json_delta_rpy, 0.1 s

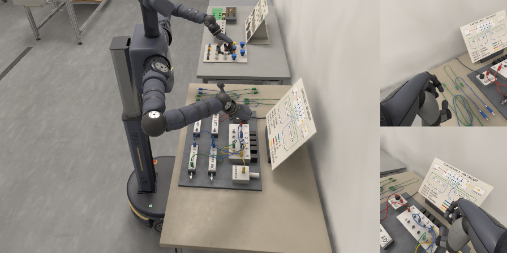R 440 -302 274, -6 34 -94, 99 17 0, 12, tips 17 28 106, 17 66 108, 6 44 74, -10 40 66, -21 39 59. L 442 300 274, -6 -34 -94, -99 17 0, 11, tips 17 -28 107, 18 -65 108, 6 -44 74, -10 -40 66, -22 -39 60. Base. Camera 228 -1451 1250, -1 75 -66, 100 -2 -4

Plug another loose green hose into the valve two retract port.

{"left": {"position": {"x": -0.3, "y": 0.4, "z": -0.2}, "grip": 0.12}, "base": {"forward": -0.2, "left": 0.0, "turn_left": -2.2}}
